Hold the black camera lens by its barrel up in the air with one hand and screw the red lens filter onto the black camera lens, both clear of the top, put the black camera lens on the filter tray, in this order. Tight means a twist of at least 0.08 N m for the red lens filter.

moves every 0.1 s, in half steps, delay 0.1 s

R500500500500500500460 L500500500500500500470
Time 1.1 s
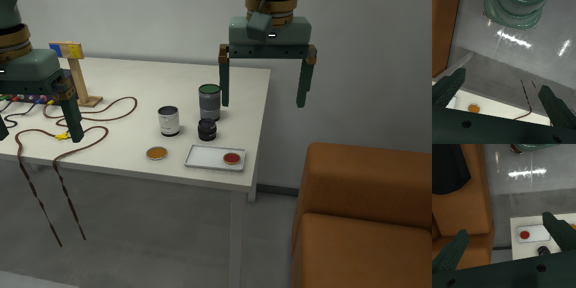C535 R519562363501600499400501506110e550491301 L431567350500600500400500506110e372532312

R498500501500496500460 L501498502502502499500
R498498504500492500460 L505498504504508499500
R497498509500484500487 L509498511508516502500
R494498513500472500500 L517496518511524502500
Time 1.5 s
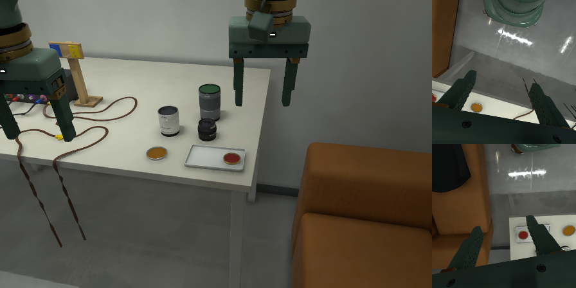C535 R519562364501600499400501501056e550492301 L432567351500600502401500510080e372532313

R493498519500466500500 L522496522516530502500
R493496522500464500500 L521496524517532501500
R492496520500462500500 L519496526517534501500
R492496520502462499500 L521494524517534503500
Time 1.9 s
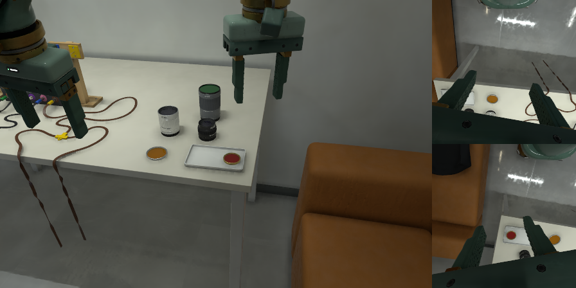C535 R517561368501600499403500476057e548493304 L437566356500599514405496532080e372530319

R492498520502464499500 L521494524518532505500
R493498519500464500500 L519494526517532503500
R494498521500462500500 L518496527517532503500
R493496522502462499500 L518496527519532504500
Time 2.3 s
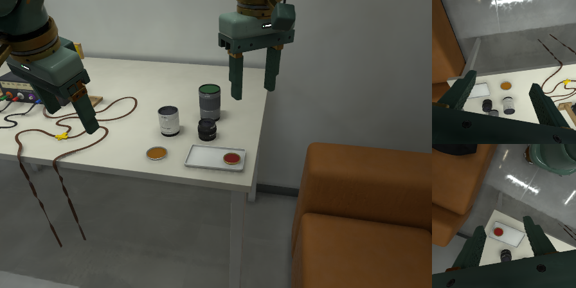C535 R516561373501600499414500449057e546495308 L441565361502596526417487554080e372527326

R492498520502464499500 L518494527519532507500
R492498520500464500500 L517494525519532507500
R493496519500462500500 L517494525519530507500
R492496520500462500500 L515494526520530508500e497478531
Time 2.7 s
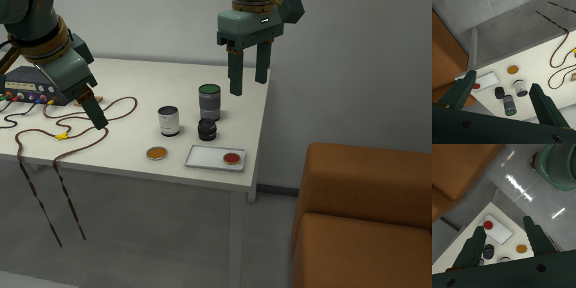C535 R514561377501600500432500427057e543496312 L445564367505592539433474569080e372523332

R492498520500464500500 L515492526518532509500
R492498520500464500500 L515492526518532509500
R493498519502462499500 L515492523518530509500
R492496520502462499500 L514492524518528509500
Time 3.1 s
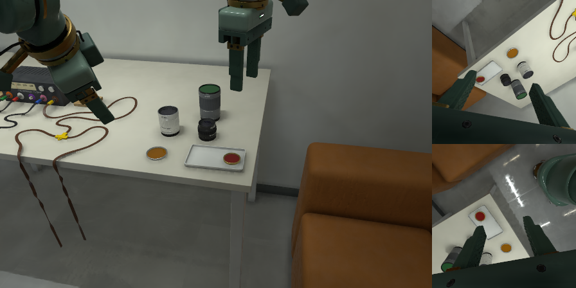C535 R512560382501600500459500409057e540498316 L449563374509585552456457579080e372517339

R492496520500464500500 L514492524519530511500
R492498520500464500500 L513492523519530511500
R493498519500464500500 L513492523518528512500
R493496519502462499500 L513492523519528514500
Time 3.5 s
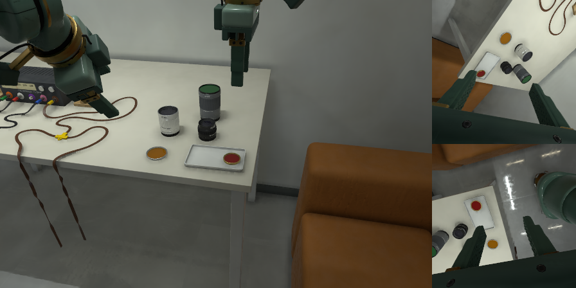C535 R511560386500600500482500402057e537498319 L452561379514579560475444579080e372514343

R492496520502462499500 L513490523519530514500
R493498522500464500500 L512490521519530514500e501472523
R492498520500464500500 L510490522519528514500e503472522
R493496519500464500500 L512490521519526514500e503476519
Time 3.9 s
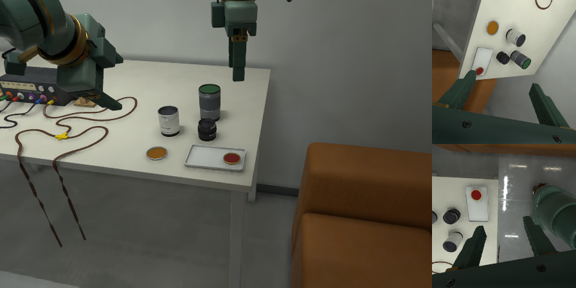C535 R510559391500600500511499401057e534499323 L455559384519571568499431573080e372509347

R494496516500468500500 L511492519520526516500
R494498513503474501500 L511490519520528516500
R495498511503482501500 L511490519520528516500
R498498504500492500500 L508492519520526516500
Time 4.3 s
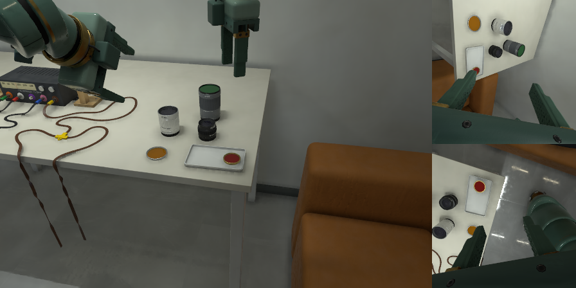C535 R508559395500600500534500406057e531499326 L457557389527562574525422557080e373503352

L509492518519526518500
L508490516519526518500
L508490516519526518500
L507492517519524518500
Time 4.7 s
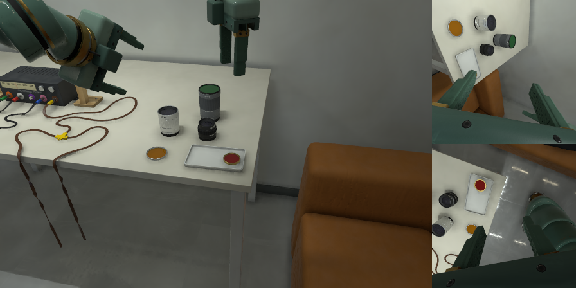C535 R508559395500600500535500406057e531499327 L459556392532556576543419541080e374499354

L507492514520524520500e509472513
L507492514520524520500
L507492514519524518500
L504492514520524520500
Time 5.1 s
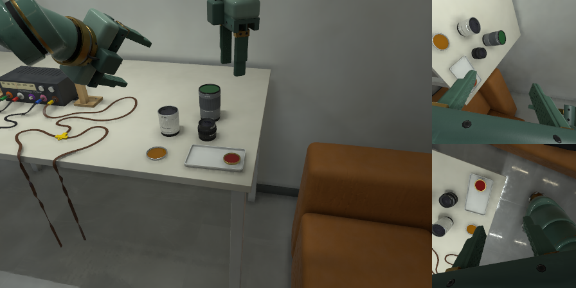C535 R508559395500600500535500406057e531499327 L461554396539549578561423519080e375494357

L502494513520524520500
L504494514520524520500
L503494512519524521500
L503494512519522521500
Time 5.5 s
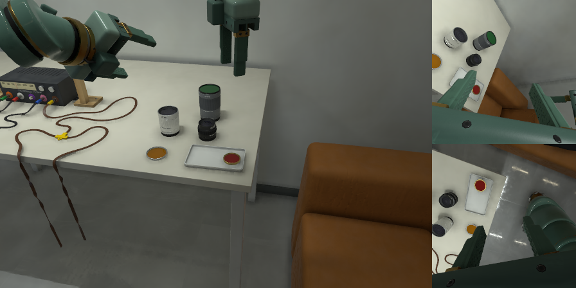C535 R508559395500600500535500406057e531499327 L462553399546543578573432495080e376489359

L502494513520522520500e498490504
L501496512522522522500e492498503
L499498510520522523500e487502502
L499496510519522521500e488498503
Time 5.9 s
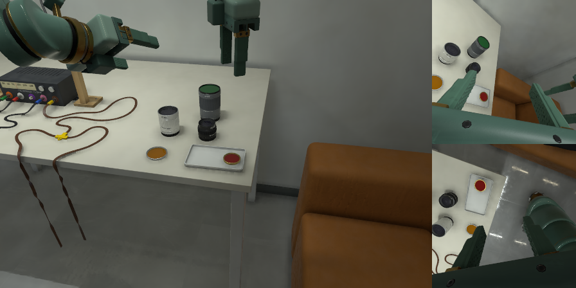C535 R508559395500600500535500406057e531499327 L462552402552540576581448472080e376486360

L498496511520522520500e487500502
L498498511522522522500e484506501
L498498511520522523500e487502502
L495498511520522523500e488500503
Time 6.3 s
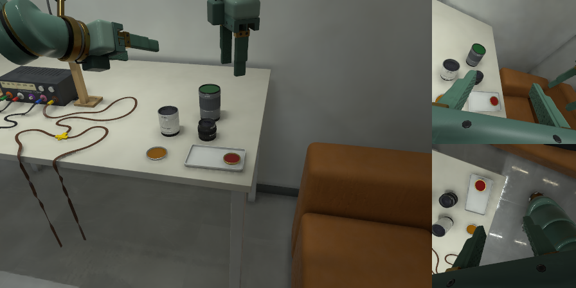C535 R508559395500600500535500406057e531499327 L462552405558538572581470450080e373487360

L493498512520522523500e486494504
L493500512520520523500e488498503
L494500509519518521500e492496503
L494500506516516516500e492496503
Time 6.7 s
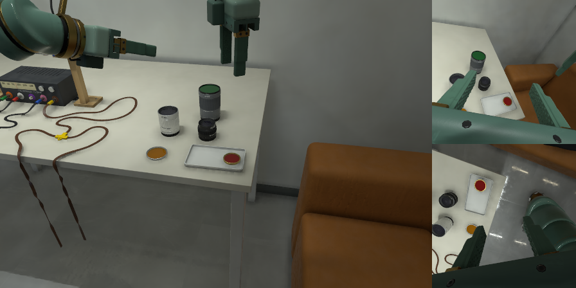C535 R508559395500600500535500406057e531499327 L461552407562537569576493435080e370486361

L496498505511510512500e491502501
hold
L500500500501502502500
hold
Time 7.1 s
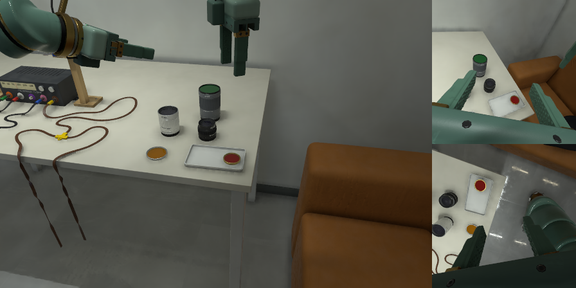C535 R508559395500600500535500406057e531499327 L460552408563538567573500431080e369486361

hold
L499498498
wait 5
R499498498
hold
hold
Re502510499 Le494508502
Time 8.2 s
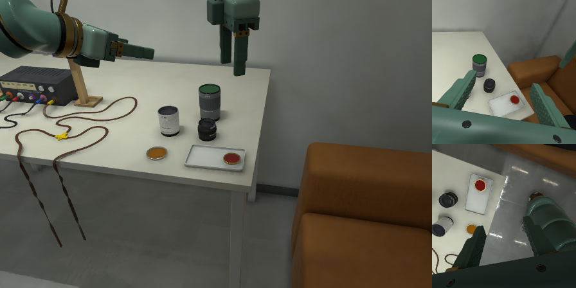C535 R508559395500600500535500406057e531499327 L460552408564538567572500431080e369486361

L500498500
R499498498e506512501 Le494506506
Re507512503 Le496504508
Re507516503 Le494508509
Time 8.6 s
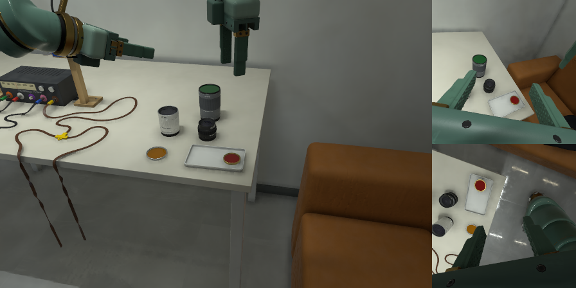C535 R508559395500600500535500406057e532502327 L460552408564538567572500431080e368488362

Re507514503 Le494506509
Re507516503 Le494508509
Re509518503 Le494506509
Re511518505 Le492508510
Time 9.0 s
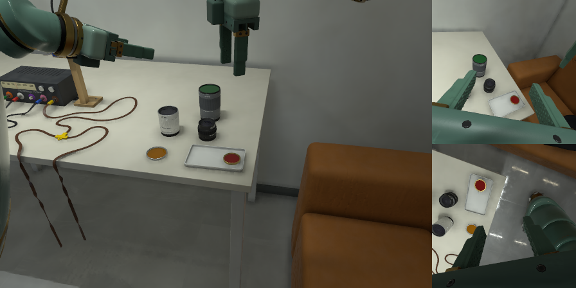C535 R508559395500600500535500406057e533504327 L460552408564538567572500431080e367489364

Re509520506 Le492508510
R500498500e509520506 Le492508510
Re509520506 L500496500e492508510
Re509520506 Le492510510
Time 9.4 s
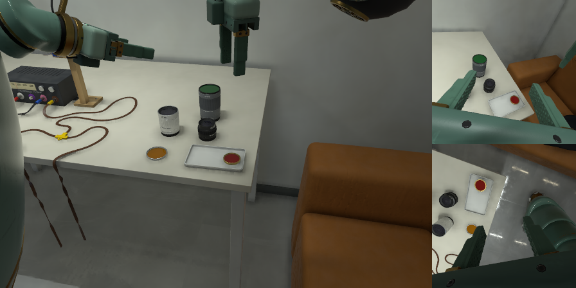C535 R508559395500600500535500406057e536510328 L460552408564538567572500431080e365491366

R499498498e509520506 Le494510509
Re509520506 Le496510508
Re510518508 Le496508508
Re510518508 Le494510509
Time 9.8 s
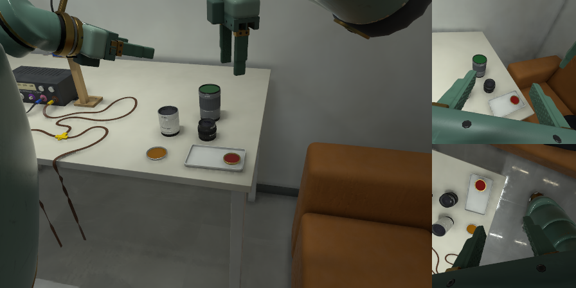C535 R508559395500600500535500406057e537513329 L460551408564538567572500431080e364493368

Re508520509 Le494510509
Re508518509 Le496510508
Re508518509 L500500500e496510508
Re508518509 Le496510508
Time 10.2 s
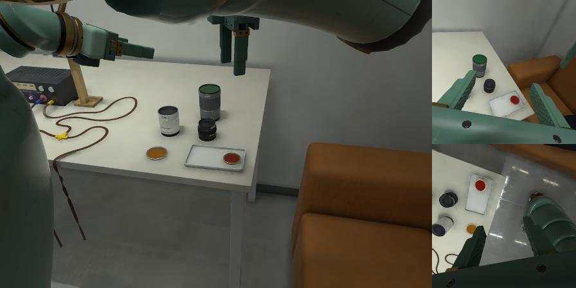C535 R508558395500600500535500406057e540518332 L460551408564538567572500431080e362495370

Re508518509 L500498500e494510506
R502498499e508516509 Le496508505
Re507516510 Le496508505
Re507516510 Le496510505
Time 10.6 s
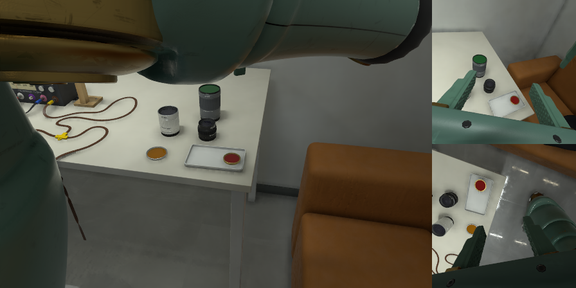C535 R508558395500600500535500406057e542522334 L460551408564538567572500431080e361497371

Re507516510 L500500500e496510505
Re507516510 Le498510504
R500500500e507514510 Le498510504
Re504512509 Le497508502
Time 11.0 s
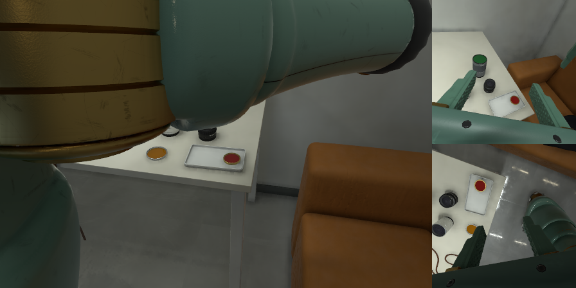C535 R508558395500600500535500406057e543525335 L460551408564538567572500431080e360499372

R499500498e503510508 Le498506501
Re503508505 L500498500e498506501
R501502497e503508505 Le498508501
R502502499499500498500e502506503
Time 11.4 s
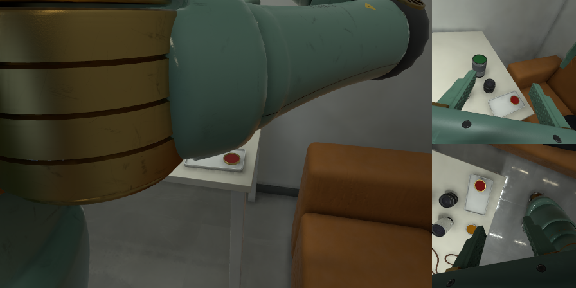C535 R508559395500600500535500406057e544527337 L460551408564538567572500431080e359501372

Re501504504 L500502500
hold
L499502498
hold
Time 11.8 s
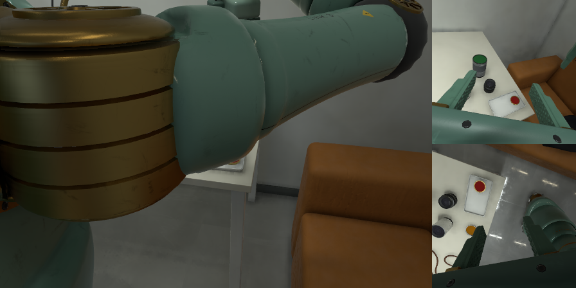C535 R508559395500600500535500406057e544528337 L460552408564538567572500431080e359501372

hold
hold
Re501504502 Le500504500
R499506498 L500506500
R500518500e506504498 L500516500e497526507
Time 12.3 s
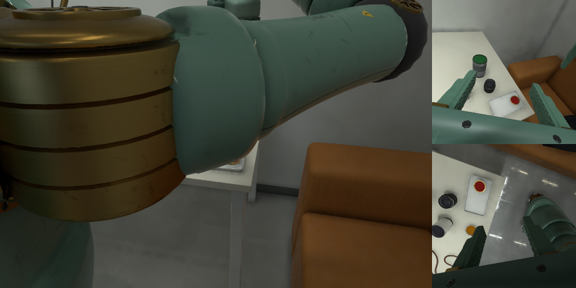C535 R508559395500600500535500406057e544528338 L460552408564538567572500431080e359502372

R498528501e507510500 L500528500e495542511
R498538501e508524502 L500540500e496554515
R501546502e508532502 L499546503e497560517
R500556500e510540501 L500556500499500498500e498568518
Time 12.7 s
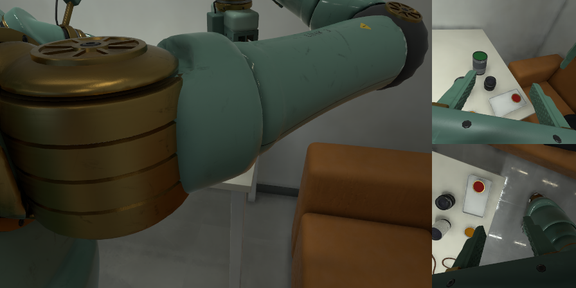C535 R508565395500600500535500406057e545531338 L460558408564538567572500431080e358510375

R500552500e509540503 L501552497e498564518
R500544500e508540504 L499546498e498558518
R500542500e508540504 L500542500e499556517
R499544498e506540506 L500544500e499558517
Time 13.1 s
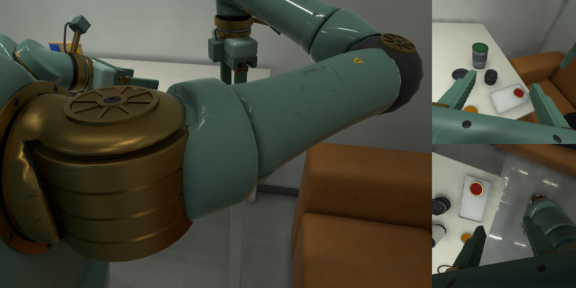C535 R508578395500600500535500406057e548542338 L460571409564538567572499431080e357526380

R501540497e506538506 L500540500e498552516
R502540499498500501500e506536506 L500540500e501550516
R500542500e507538507 L499542498e499554517
R500542500e507540507 L499542498498500501500e501556519
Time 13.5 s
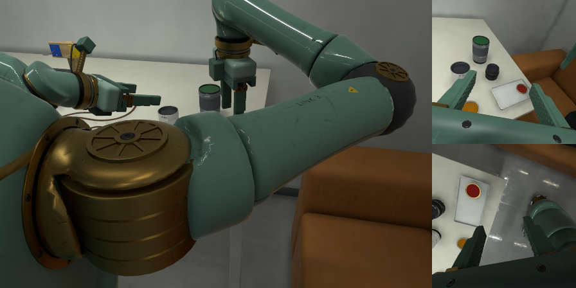C535 R508587395500600499535499406057e549551339 L460580409564538567572499431080e357538383

R499542498e509542506 L500544500e501558519
R499542498e507542507 L502540499e502558518
R499538498e506540506 L501538497e502554518
R501538497e506538506 L499538498e502552518
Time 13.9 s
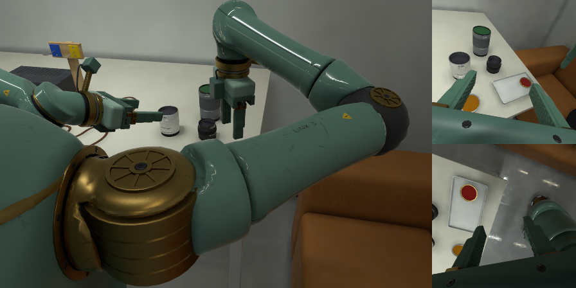C535 R508596395500600499535499406057e551560341 L460589409564539567572499431080e357550387

R501540497e508538504 L501538497e503556519
R500538500e507540507 L502538499502500499500e503558519
R499536498e507538507 L500536500e503558519
R501530497502500499500e509536506 L501528497e502554521
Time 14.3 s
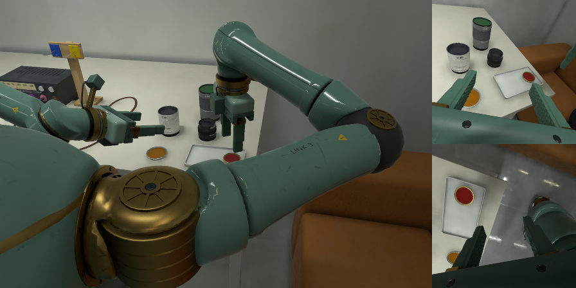C535 R508604395500600499535499406057e552566342 L460597409564538567572499431080e357559390

R501518497e505526504 L499518496e501542516
Le500526507
R499498496 L499498498503500501500
hold
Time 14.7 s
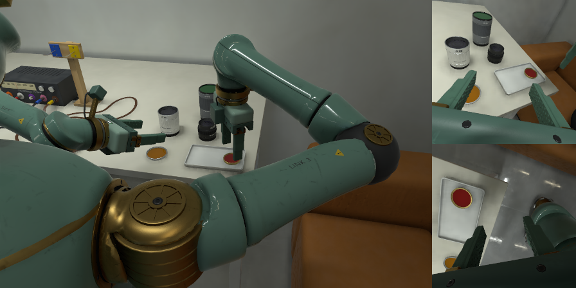C535 R508608395500600500535500406057e554571342 L460601408564538567572499431080e357568394

hold
hold
R501510512 L509500511
R501520526 L519500526
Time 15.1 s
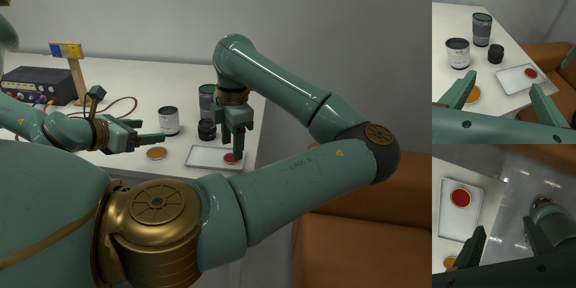C535 R508608395500600500535500406057e553572343 L461601408564537567572500431080e358568393

R502536549 L535502549
R503548570 L548502569
R503554580 L556504581
R504554579 L558512584
